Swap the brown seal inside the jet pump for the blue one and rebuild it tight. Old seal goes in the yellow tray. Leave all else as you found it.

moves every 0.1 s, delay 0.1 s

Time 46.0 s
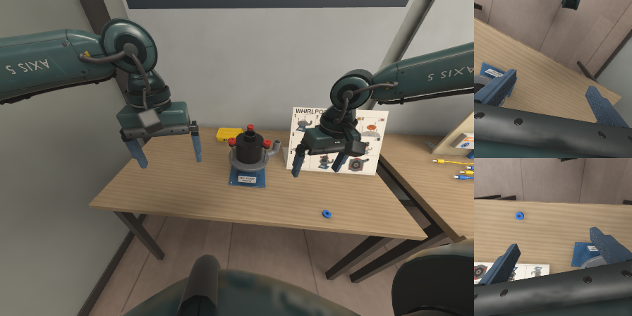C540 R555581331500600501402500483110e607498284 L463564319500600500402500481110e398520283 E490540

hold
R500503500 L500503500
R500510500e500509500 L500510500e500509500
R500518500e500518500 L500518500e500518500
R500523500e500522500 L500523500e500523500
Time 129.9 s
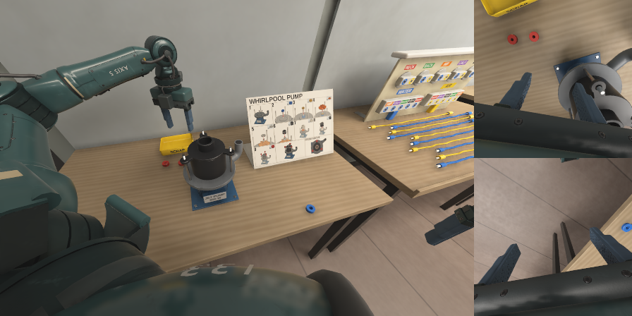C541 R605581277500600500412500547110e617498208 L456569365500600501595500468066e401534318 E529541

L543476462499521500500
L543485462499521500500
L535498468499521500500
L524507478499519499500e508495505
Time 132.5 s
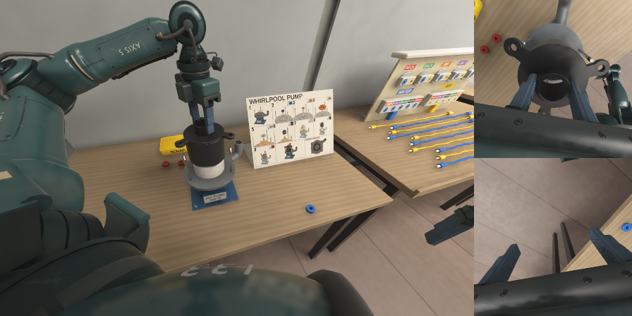C541 R605581277500600500412500547110e617498208 L477558347500600500573500432049e409528324 E529541

L493462502e501480494
L476474507e489487487
L459487512e478500484
L446502517e469513480
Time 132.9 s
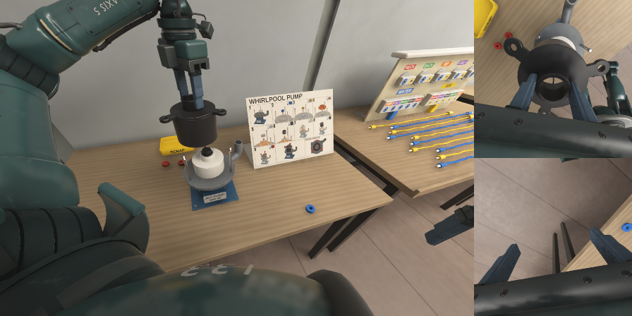C541 R605581277500600501412500547110e617498208 L467543349500600500573500432049e406521319 E529541

L441516518e467518477
L445532515e469528478
L451543510e471534477
L455550500
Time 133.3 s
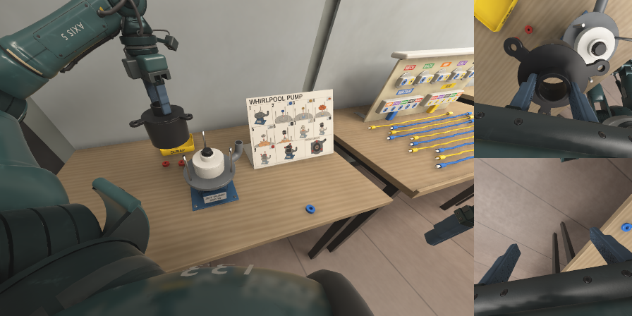C541 R605581277500600501412500547110e617498208 L445553355500600500573500432049e396528312 E529541

L457549490
L453543479
L450534473
L448527468e481532448
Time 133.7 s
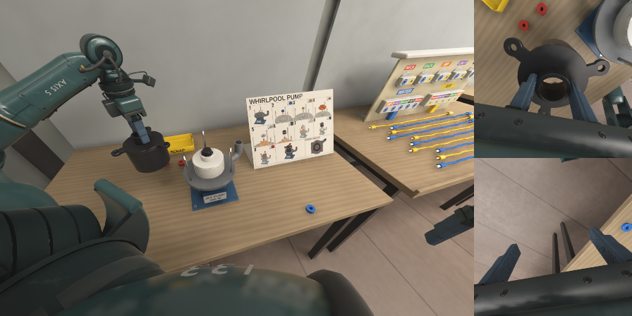C541 R605581277500600500412500547110e617498208 L422575347500600501573500432049e382551292 E529541

L447524465499500500500e483517441
L445522464e486505436
L446522465e490493434
L449527466e495481437
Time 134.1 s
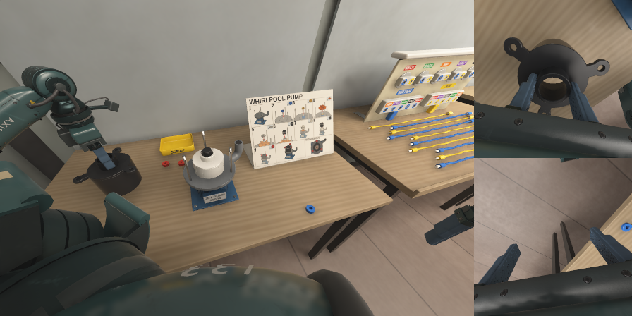C541 R605581277500600501412500547110e617498208 L402585334500600500573500432049e377556272 E529541

L453532468e500480444
L464536476
L477539484
L489531492
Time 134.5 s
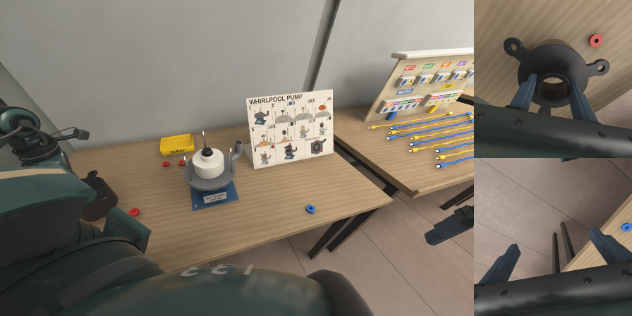C541 R605581277500600501412500547110e617498208 L383602321500600500573500432049e378550246 E529541

L497519497
L500509500e500503501
Le500503501
hold
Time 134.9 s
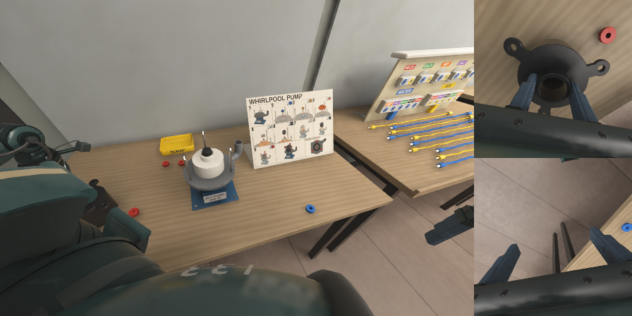C541 R605581277500600501412500547110e617498208 L382606321500600500573500432049e377550246 E529541

hold
L501502500
L501501500499500500515
hold
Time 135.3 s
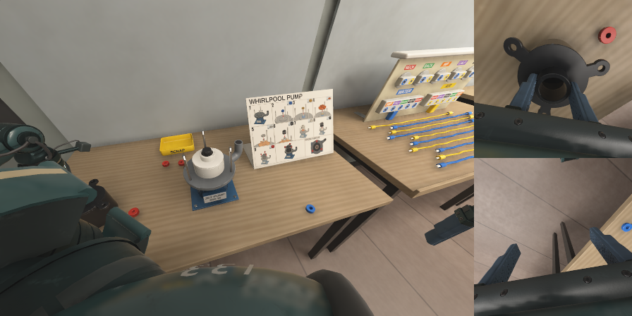C541 R605581277500600500412500547110e617498208 L382606320500600500573500432055e378551246 E529541

L500500500500500500500
hold
L500497500
L501486501
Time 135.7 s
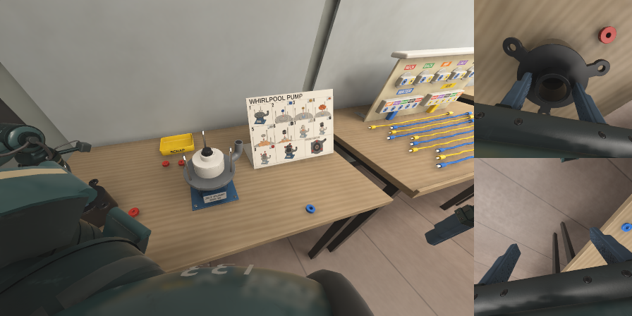C541 R605581277500600500412500547110e617498208 L382606320500600500573500432064e378551246 E529541

L502473501e499497501
L509461503e499495506
Re501498501 L518453505e497480510
Re500501500 L532454509e497465516
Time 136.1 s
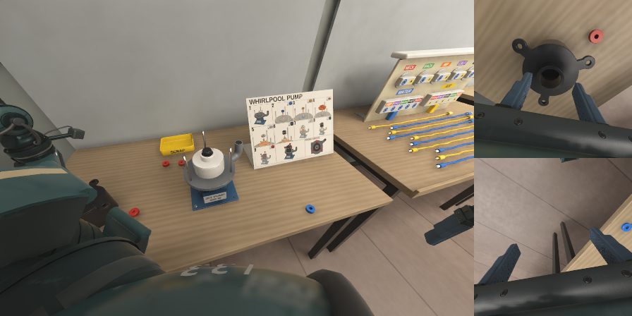C541 R605582277500600501412500547110e617499208 L385594321500600500573500432064e377551247 E529541

L546461511e498465524
L554469514e499471531
L558476516e500480539
L560482516
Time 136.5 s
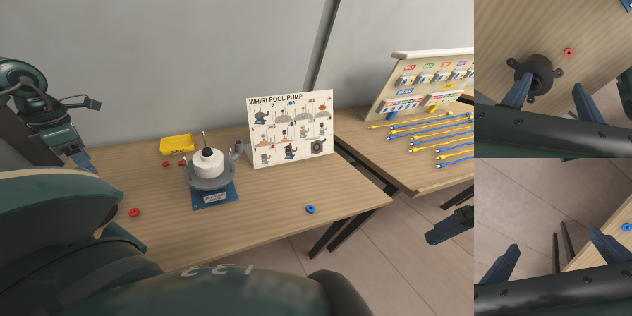C541 R605581277500600501412500547110e617498208 L408575328499600500573501432064e376534262 E529541

L562486516500500499500
L561489516
L561491516
L562494516
